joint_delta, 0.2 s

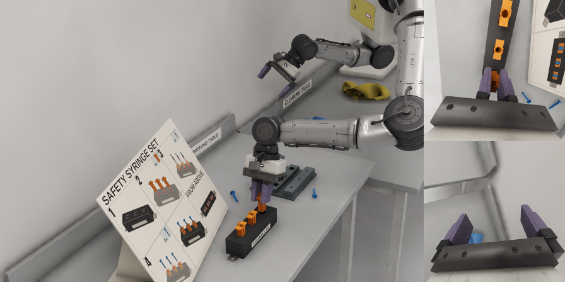R joints -28 17 -9 140 -3 -69 148, 314 -238 151, 67 0 -74, 58 -62 52, 94. L joints 20 51 -39 98 -146 82 85, 473 413 93, 19 25 -95, 79 -61 -1, 15. Torso joints 560. Base. Camera 682 1614 837, -7 -90 -43, -99 10 -5

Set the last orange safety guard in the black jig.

L498496498492496492499495 B500500500
